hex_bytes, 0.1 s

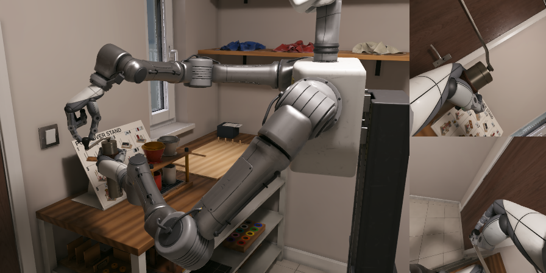R -342 302 1072, 5 100 0, -92 5 -38, 6, tips 16 35 134, 17 67 135, 7 48 68, -11 47 60. L -307 401 1260, -3 -18 98, 100 9 4, 0, tips 18 -41 121, 22 -45 100, 6 -33 92, -9 -28 81. Base. Camera 1564, 0 27 96, 100 1 0

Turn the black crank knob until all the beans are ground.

6788BA813800800800FFF800800800800800800800800800800800800800800800800800800FFF7F980D80E800800800800800800800800800800800800
